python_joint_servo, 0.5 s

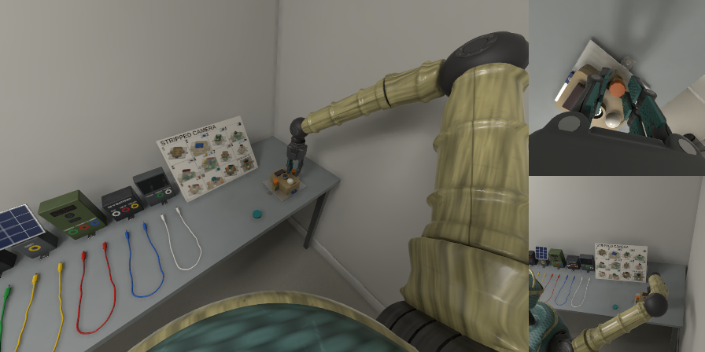R joints 128 38 27 99 119 54 79, 765 -334 74, 0 0 -100, -71 -71 0, 32. Torso joints 597. Base. Head -14 42. Camera 131 -22 652, 72 -18 -67, -24 -97 0
arm.servo_j([2.235, 0.669, 0.476, 1.732, 2.080, 0.935, 1.385])
arm.gripper.move(0.032)
torso.move(0.597)
base.move(0.000, 0.000, 0.000)
head.move(-0.244, 0.732)

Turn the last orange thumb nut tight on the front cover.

arm.servo_j([2.229, 0.677, 0.489, 1.732, 2.069, 0.944, 1.308])
arm.gripper.move(0.016)
